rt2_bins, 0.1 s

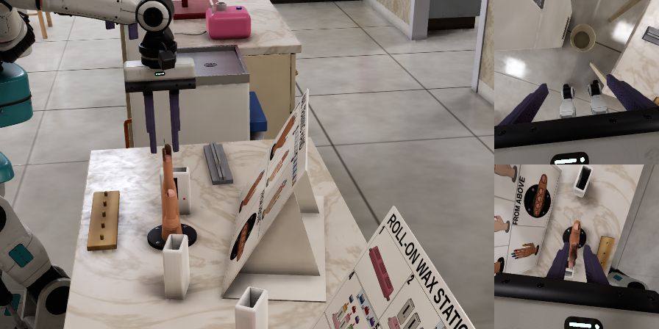R 179 -684 229, 0 0 -100, -88 47 0, 30. L 441 -4 276, 0 0 -100, 0 -100 0, 128. Base. Camera -471 -1866 802, 53 74 -42, 81 -59 -1

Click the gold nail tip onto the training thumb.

0 133 132 137 128 128 150 194 128 128 128 128 128 128 0 128 128 128
